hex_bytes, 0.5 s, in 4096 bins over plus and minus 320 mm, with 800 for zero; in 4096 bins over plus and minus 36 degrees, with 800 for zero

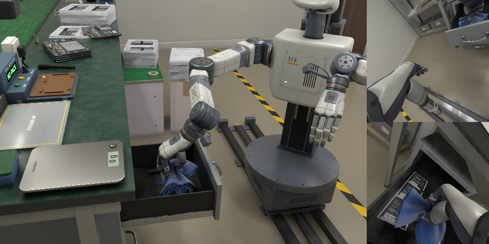R -29 678 879, 0 100 0, -98 0 -18, 16, tips 17 25 126, 22 56 127, 5 57 127, -12 56 121, -28 50 109. L 436 551 936, 0 100 0, 52 0 85, 96, tips 15 12 123, 21 -106 124, 4 -106 125, -13 -107 122, -28 -104 102. Base. Camera 1236, 1 48 87, 100 -1 0

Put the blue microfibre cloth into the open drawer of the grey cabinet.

8037FE921800800800FCF800800800800800800800800800800800800800800800800800800800800800000800800800800800800800800800800800800800800800800800800
